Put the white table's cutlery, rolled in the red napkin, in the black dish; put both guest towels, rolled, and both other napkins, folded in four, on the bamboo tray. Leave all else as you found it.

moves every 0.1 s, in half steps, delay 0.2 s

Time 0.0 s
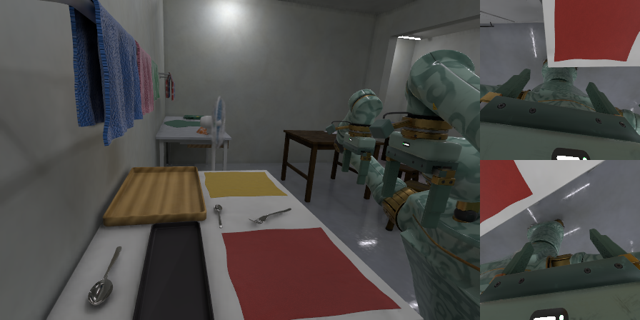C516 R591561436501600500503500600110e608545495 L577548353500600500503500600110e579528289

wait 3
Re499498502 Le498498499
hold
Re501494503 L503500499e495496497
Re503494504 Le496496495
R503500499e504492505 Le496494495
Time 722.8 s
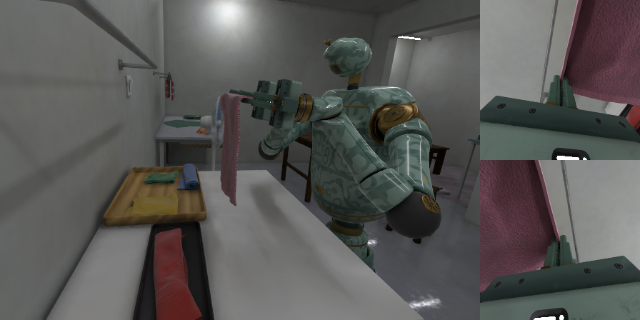C516 R493503436405486471514401503004e533558506 L501503401402486485487599497003e588556363

hold
hold
hold
hold
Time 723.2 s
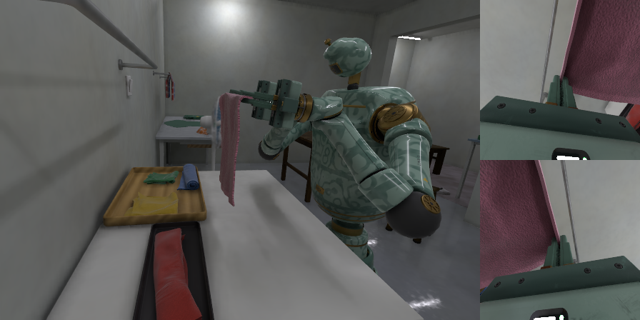C516 R493503436405486471514401503004e533558506 L501503401402486485487599497003e588556363

hold
hold
hold
hold
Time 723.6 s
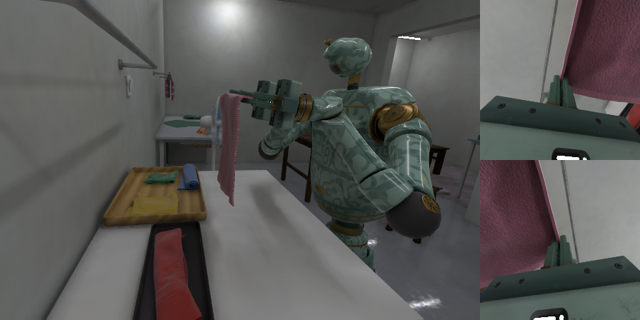C516 R493503436405486471514401503004e533558506 L501503401402486485487599497003e588556363

hold
hold
hold
hold
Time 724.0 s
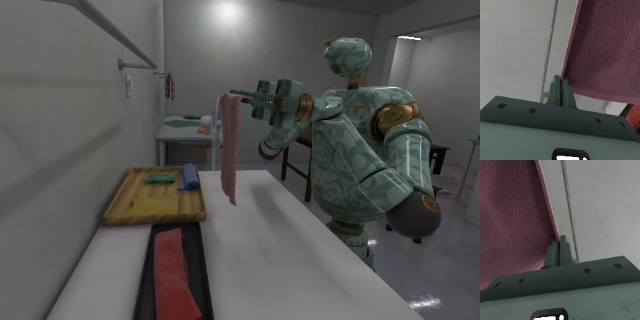C516 R493503436405486471514401503004e533558506 L501503401402486485487599497003e588556363

hold
hold
hold
hold
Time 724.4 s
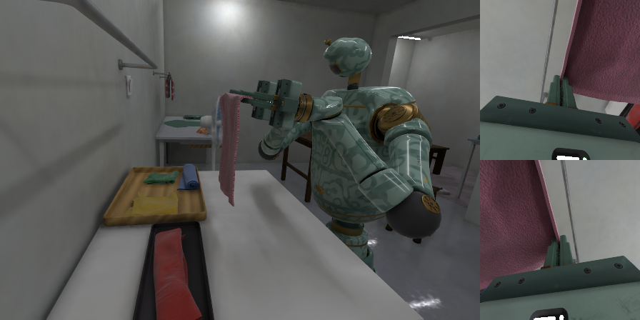C516 R493503436405486471514401503004e533558506 L501503401402486485487599497003e588556363

hold
hold
hold
hold
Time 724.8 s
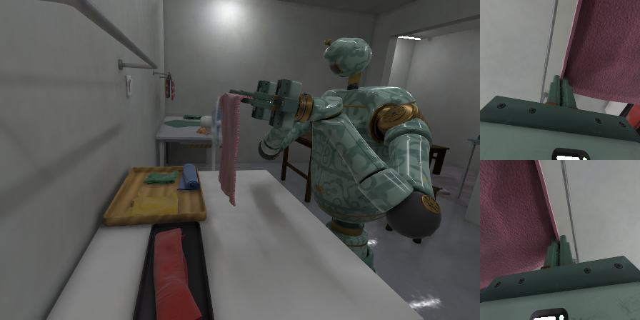C516 R493503436405486471514401503004e533558506 L501503401402486485487599497003e588556363

hold
hold
hold
hold
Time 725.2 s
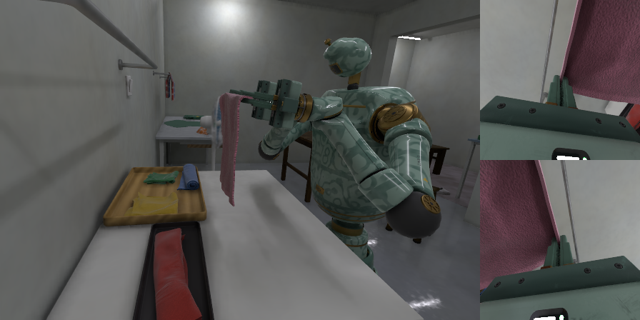C516 R493503436405486471514401503004e533558506 L501503401402486485487599497003e588556363

hold
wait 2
Re490490506
Re467468519
Re453448527
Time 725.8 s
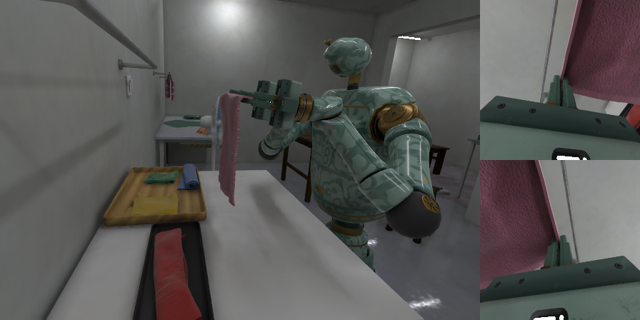C516 R493503436405486471514401503004e532557506 L501503401402486485486599497003e588556363

Re452436529
R500498500e456432526
Re462428525
R500498500e468424521
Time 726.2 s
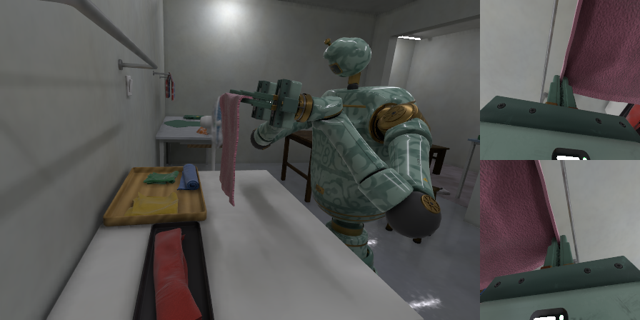C516 R493503435405486471514401503004e522544512 L501503401402486485487599497003e588556363

Re473422520
R502498501e480420516
Re486416513
Re492410514
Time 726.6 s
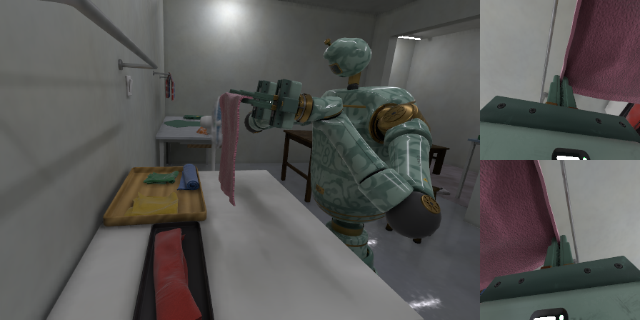C516 R493503436405486471514401503004e516527516 L501503401402486485487599497003e588556363

R502496501498498499500e501408507
R501498503499498497500e505418507 L501500503501500498500
R498502508503500490500e502456508 L498502508502500492500
R496504516504500484500e497490514 L495504513504500484500
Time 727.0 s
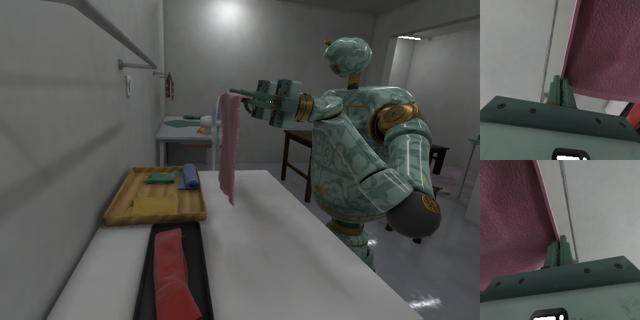C516 R493503436405486471514401503004e516508519 L501503401402487485487599497003e588556364

R492506523504500477500e493502521 L492508523505500478500
R492508527504500472500e493498526 L494508528505500473500
R494510528506500472500 L494510528506498469500
R494510528507500470500 L494510528506498469500
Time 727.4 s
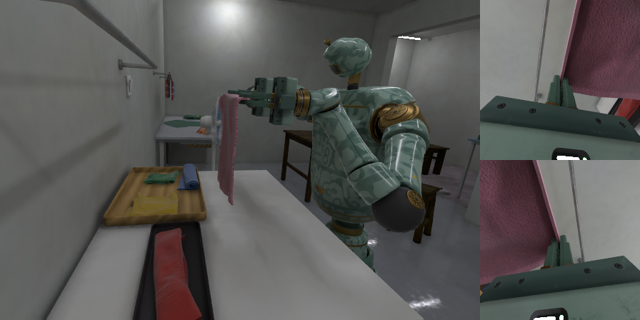C516 R491505440404503471497400500004e515507523 L499505406401502485502600501003e578553367

R491508529507500470500e497482526 L494510528507500470500
R494508528506500472500e497478530 L494508528506500472500
R495508529506502472500 L496508528506500472500
R494508531506502472500 L495508529507500470500
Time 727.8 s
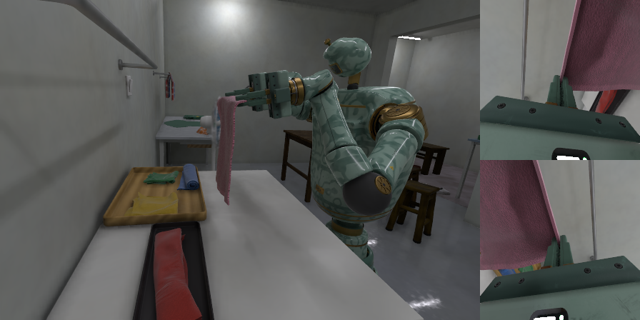C516 R490507446408525471476403494004e514504529 L497507412404525485524597506003e566547374

R494510528505500471500 L494508528507500470500
R494510528506500469500 L494510528505500471500e478434499
R493512530507500470500 L495512529505500471500e489422487
R493512530506500472500 L496514528507500470500e492422489
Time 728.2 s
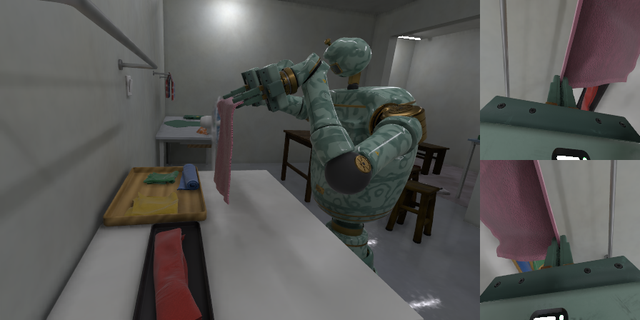C516 R488510453415546473455411490004e513502534 L496509418412546487545589510003e558536377

R494514528506500472500 L495514527507500470500e492432498
R493514530507502470500 L494514528506500472500
R493514530507502470500 L494514528506500472500
R493514530506500472500 L495514529507498470500
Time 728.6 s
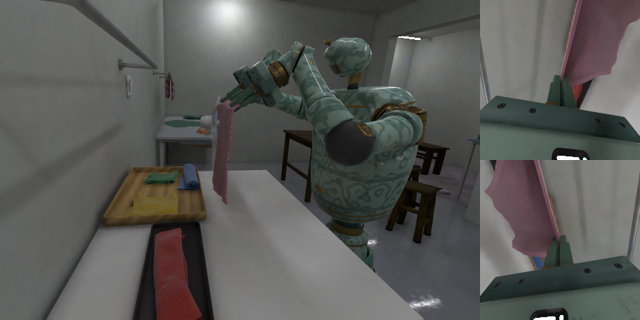C516 R486513459428565477436424486004e513501539 L494513424425565489563576514003e556521377

R493514530506500472500 L495512529507498470500
R494512531506502472500 L494512528506500472500
R494512531508502473500 L495512529506500472500
R494512531508500473500 L495512529506500472500
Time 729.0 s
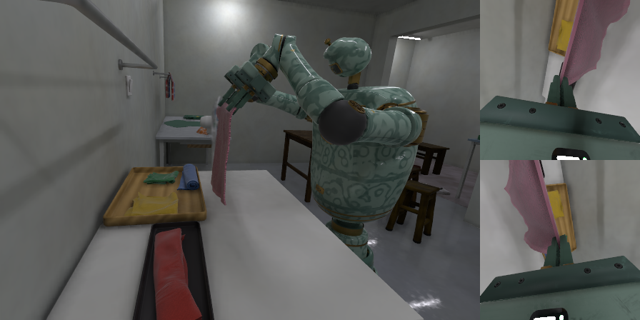C516 R485516465444580481422441482004e513500543 L492516431441580492579559518003e552513382

R494512531507500470500 L495512529506500472500e486466529
R495510529506500472500 L496512528505500473500e490466526
R497508521504500480500 L497508521504500480500e492476523
R499504515503500486500 L500504513503500486500e492490519
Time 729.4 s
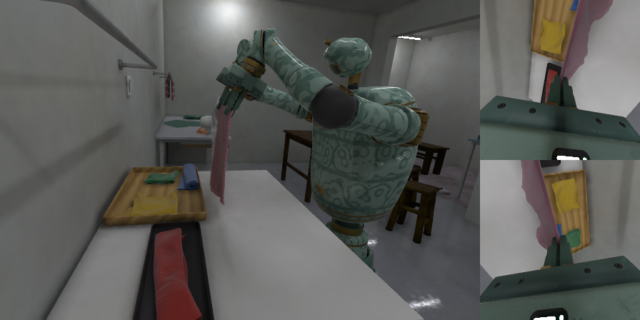C516 R483519472462591485411460479004e513499545 L491519437460591496589540521003e549505388

R501502507
hold
L500498500
hold
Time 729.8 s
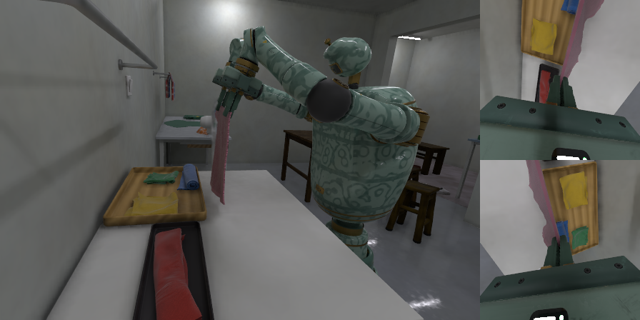C516 R483519474468594487408466479004e513498546 L491519439466594498592534521003e548504390

hold
hold
hold
hold
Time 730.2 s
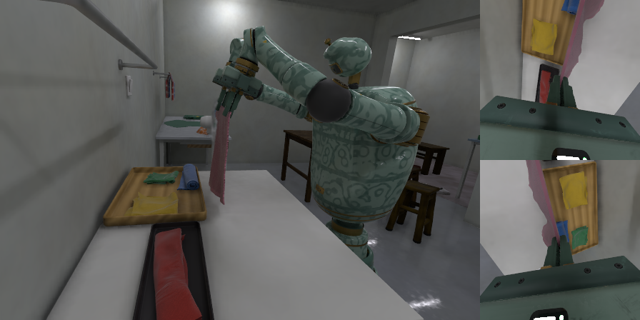C516 R483519474468594487408466479004e513498546 L491519439466594498592534521003e548504390

hold
hold
hold
hold
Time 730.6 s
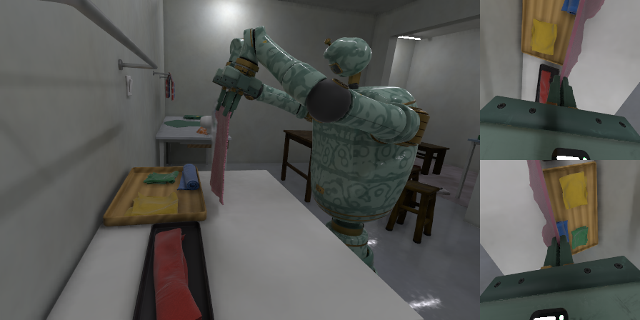C516 R483519474468594487408466479004e513498546 L491519439466594498592534521003e548504390

hold
hold
hold
hold
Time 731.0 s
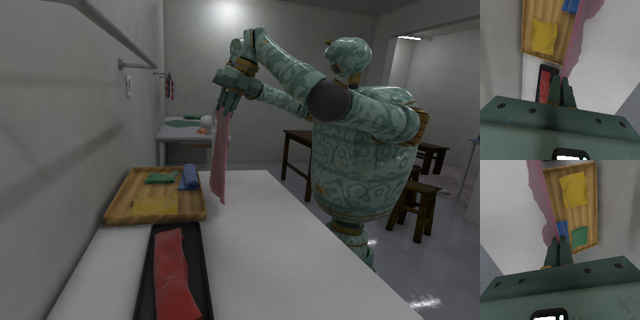C516 R483519474468594487408466479004e513498546 L491519439466594498592534521003e548504390

R502500501 L503500499
R500508500 L501508498
R499518502 L500516500
R497530501 L498526499
R497538501 L498534499
R504538502 L503536499
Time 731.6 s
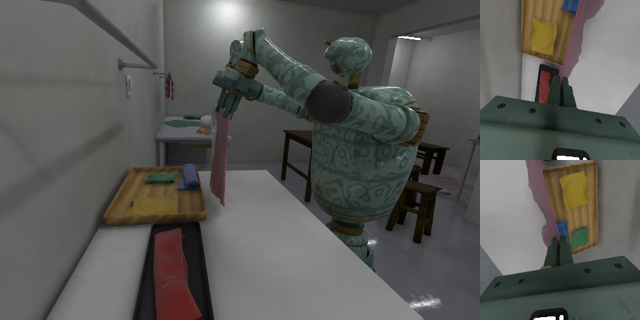C516 R482522474468594487408466479004e513501546 L490522439465594498592534521003e548507390

R512534502e494528506 L512532502
R524528506501502498500 L525526504499500497500
R536522508502502496500 L536522508500500496500
R546518511503500495500 L546518511501500494500
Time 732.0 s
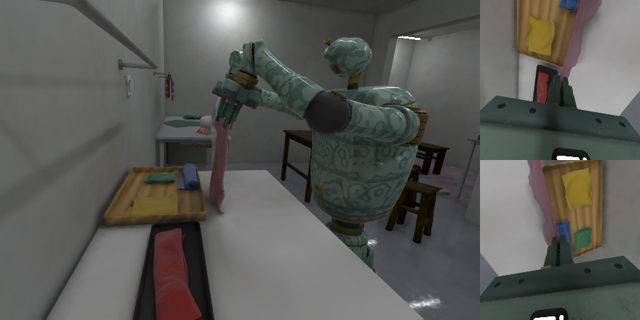C516 R484530474468594487408466479004e512507548 L492529439466594497592534521003e548512388

R551516512501500494500 L552516510501500494500
R551520512502500492500 L552520510502500492500
R549524511502500492500 L549524511502500492500e508508486
R547526510502500492500 L549526511502500492500
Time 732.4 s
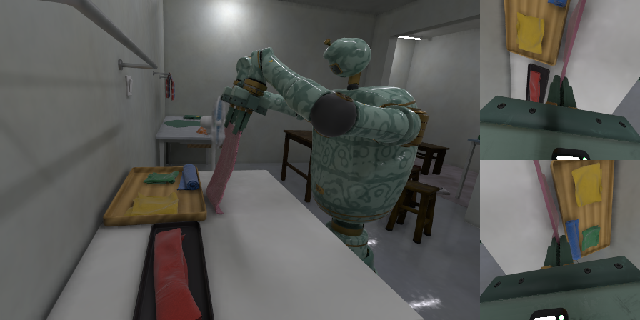C516 R493535476471595488407469479004e512506552 L501534441469595498593531521003e551511384

R549528511503500490500 L549528511501500489500
R547526510503500490500 L547528510500500491500
R545530509502500492500 L544530511500500491500
R541534509502500492500 L543534510500500491500
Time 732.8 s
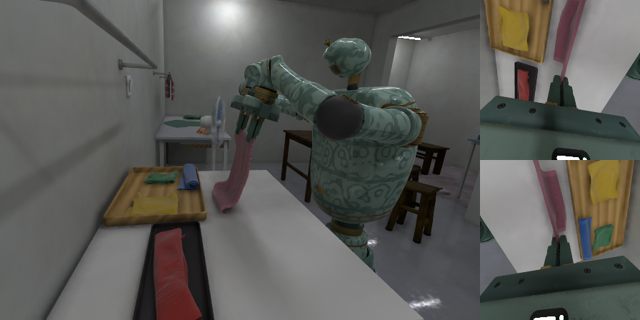C516 R504541478477597490405475479004e512507555 L512540444475597499594525522003e552512381

R541536509503500490500e498522504 L543536510501500489500
R541536509503500490500 L543536510500500491500
R541536509504500493500 L543536510500500491500e500520500
R539538508503500490500 L540536510501500489500e499526497
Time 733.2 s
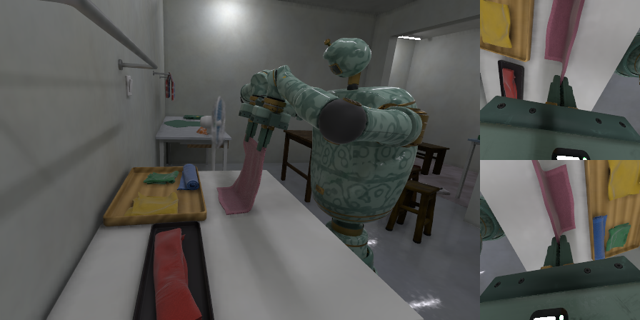C516 R512548481483598492404481478004e512510556 L521548446481598500596518522003e553515380

R537538507504500489500 L538538509502500488500
R536538508503500486500 L539540508502500488500
R538540509503500486500 L539540508503500486500
R536540508503500486500 L538540509503500486500
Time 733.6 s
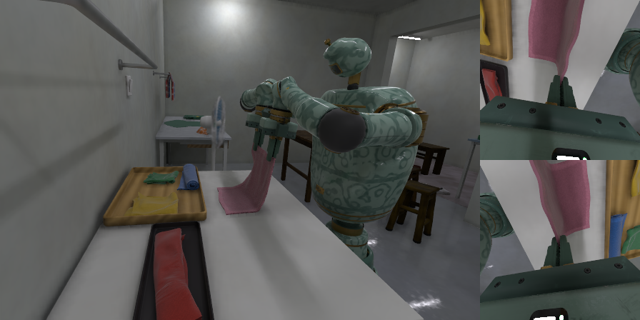C516 R521557482490599494403489478004e512515556 L529556448489599501597511522003e553520379

R536540506503500486500 L536540508504500484500
R536542508504500484500 L536542508504500484500
R536542508502500483500 L537542507504500484500e506540501
R535542508502500483500 L536542508502500483500e506542501
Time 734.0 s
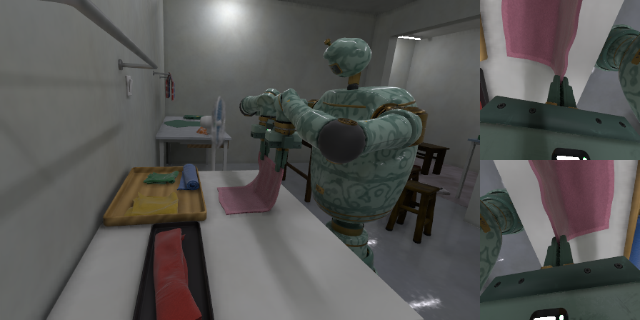C516 R528566484501600497402500478004e511521556 L537565450500600503597499522003e554526379

R533544507505498482500 L535542508502500483500
R533546507506498481500e505544496 L533544507503500481500
R530544507505500482500e505544498 L529544505503500481500
R524536506505500487500e505534498 L524536506502500483500
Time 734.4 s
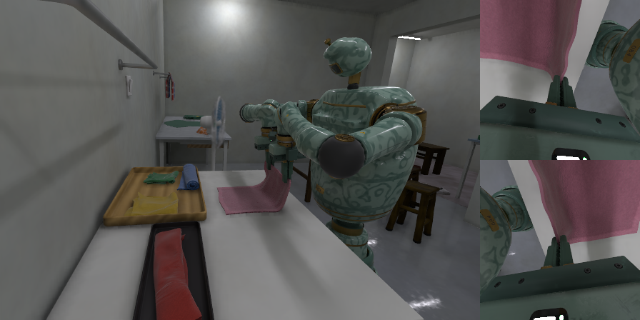C516 R536576486514599500403514478004e512529556 L545575451512599506597487522003e556535379

R516524504504500489500 L518524505501500489500
R508512502 L510512503500500496500
R504504500
hold
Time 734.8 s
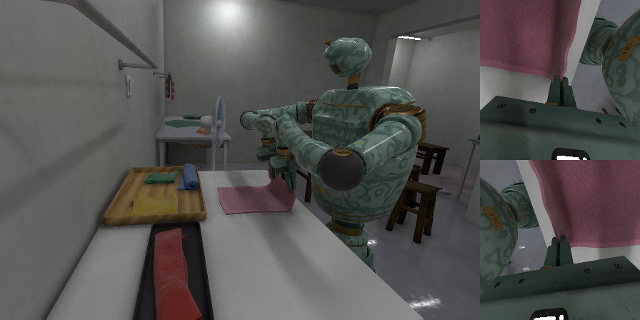C516 R540583487524597504405524478004e513535556 L549582453523597507595476522003e557540380

hold
hold
R496504503500500496500 L497504501501500494500
R494508503503500490500 L493508501501500489500
R490514506504500484500 L486514501503500486500
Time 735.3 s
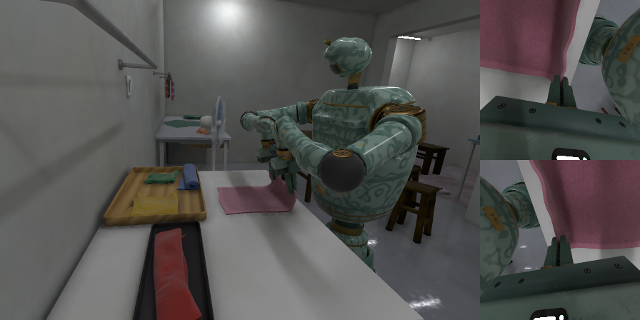C516 R540583487524597504406524478004e513535556 L549582453523597507595476522003e557541380

R485518506503500481500 L482518504505500482500
R483518507503500481500 L479518505503500481500
R481514506505500482500 L477516504503500481500
R482514504504500484500 L477514501504500484500
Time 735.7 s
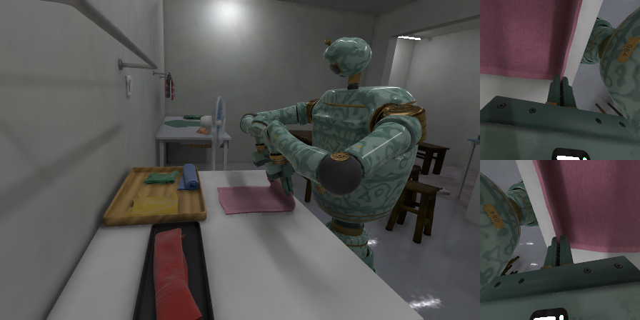C516 R537586488536593506409536479004e514538557 L546585453535593510591464521003e556543383

R480512503504500484500 L477514501504500484500
R476512503504500484500 L475514500504500484500
R477512501504500484500 L475514500504500484500
R479514497504500484500 L477514496503500486500
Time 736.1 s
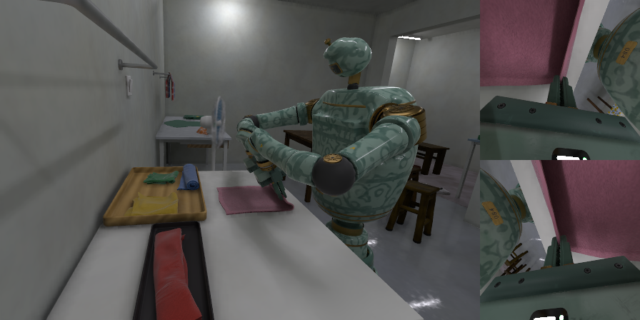C516 R533589488548587509415549481004e514540555 L540589454547587513585451520003e554545386

R480514496503500486500 L478514495503500486500
R483510498502500488500 L482510495502500488500
R487506500502500492500 L488506498500500491500
L494502499500500496500
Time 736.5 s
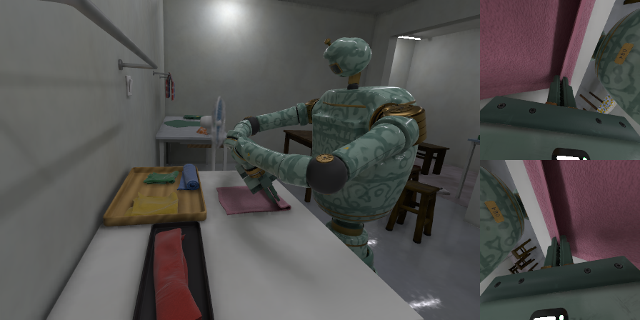C516 R528592488558581511421559482004e514541551 L535592453557581515579441518003e551546391

R500500500
R502500501500500500500
hold
hold
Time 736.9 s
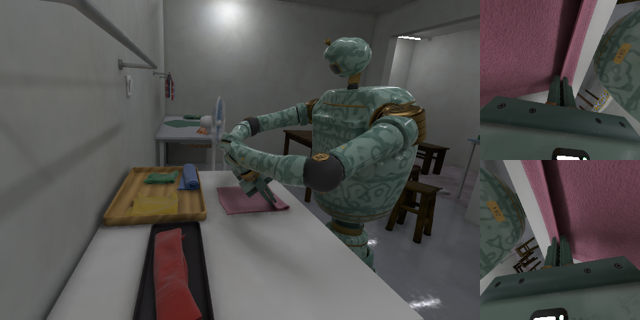C516 R526593488560579512423561483004e514541550 L533592453560579516577438518003e551545392

hold
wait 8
R500498500500500500519 L503500499500500500520
hold
L500500500
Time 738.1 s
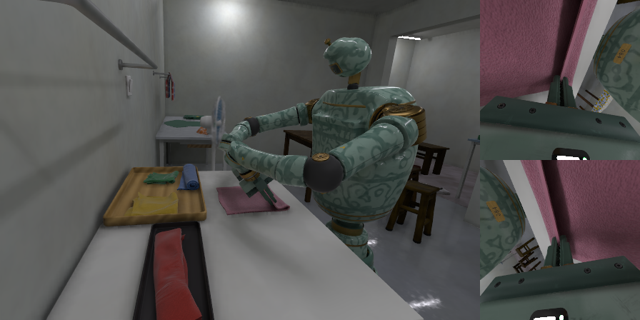C516 R526593488560579512423561483015e514541550 L534593453560579516577438518015e551546391

hold
hold
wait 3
R495500497498500504500 L496498500500500504500
R486500497498500508500 L488498498498500508500
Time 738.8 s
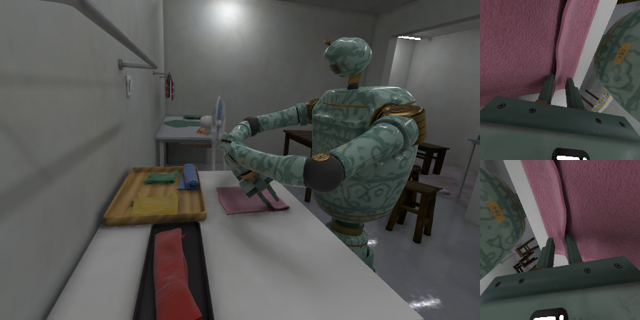C516 R526593488560579512423561483023e514541550 L533593453560579516577438518023e551546392

R481496497498500512500 L484496496497500514500e501504498
R478494495497500519500 L481494497496500520500
R482490495496500525500 L486492497494500524500
R488488498495500527500 L490488497494500524500
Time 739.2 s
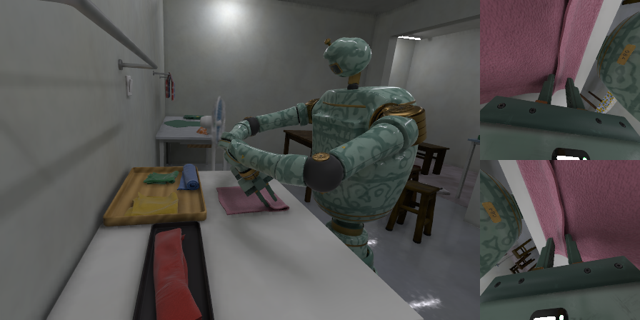C516 R523593487554583510419555482023e514540551 L531592452553583514581445519023e551546391

R494488499495500522500 L496488498496500520500
R496490498496500516500 L497490501498500517500
hold
hold
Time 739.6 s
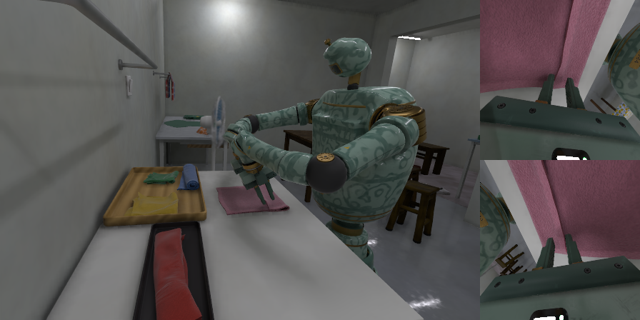C516 R520590486539592507410539480023e514538554 L529590451538592511589460521023e552545388

R502500501500500500500
hold
R502498501
hold
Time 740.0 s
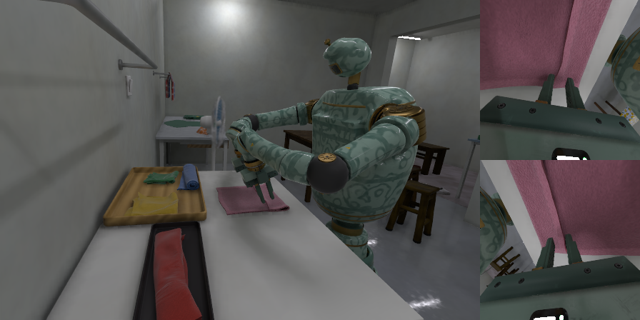C516 R520590486537593506410537480023e514538554 L528590451536593511590462521023e552545388

R504498502498500504540e503506504 L504498500498500504540
R506496506498500508540e504506514 L508496502497500510540
R512494511497500514540 L513494505497500514540
R516492516496500520540 L519492508496500520540
R518492517496500523539 L520492509495500522534
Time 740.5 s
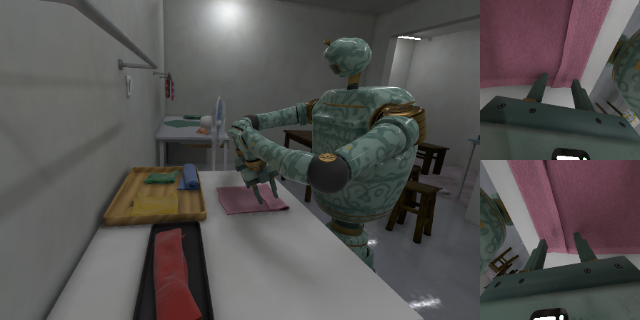C516 R521590487533594505408533479063e514539557 L529589452532594509592467521071e553544387

R521492516496500523500 L523492508495500522500
R522496514495500522500 L523496508495502522500
R523500512496500520500 L524500506496502520500
R526504510495500518500 L526504507497500519500e506512497
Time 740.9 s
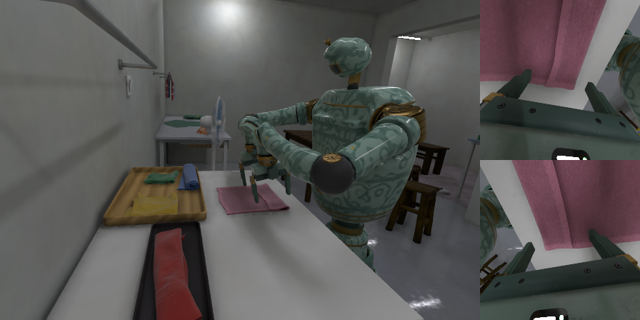C516 R525588491516599502404516478106e515538563 L534588453516599505596484522106e554544385

R528506506496500516500 L528506506496500516500
R525508504498500512500 L525506504497500514500
R519506503499498511500 L519504503499500511500
R512504502499498506500 L514502503499500506500
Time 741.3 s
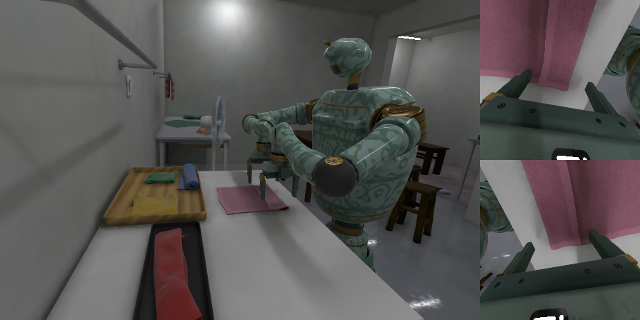C516 R531589493503600498402502478106e516539565 L539589455502600502597498522106e556546384

hold
R502500501500500500500
hold
hold
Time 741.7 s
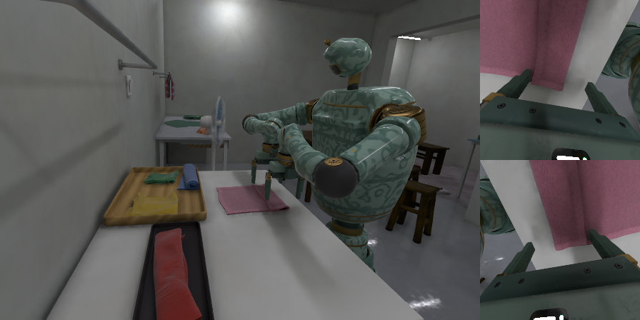C516 R533590493499600498403498477106e516539565 L542590455498600501597502522106e556546384

R498502499500500500504 L497504501500500500504
R494506499 L494508499
R489512499 L494512499
R489514499 L495514497
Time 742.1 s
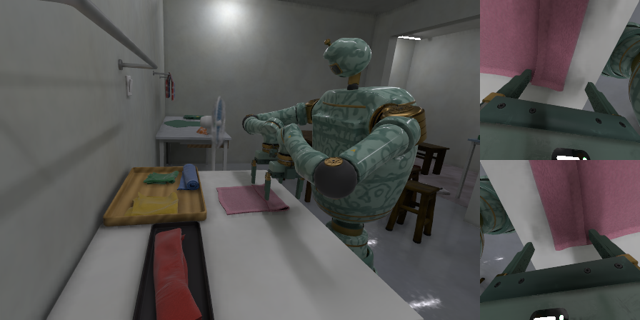C516 R532591493499600498403498478110e516540565 L541590455498600501597502522110e556547384

R494516499 L496516498
R500516500 L498516499
R502514501 L502514501
R500508500 L500510500
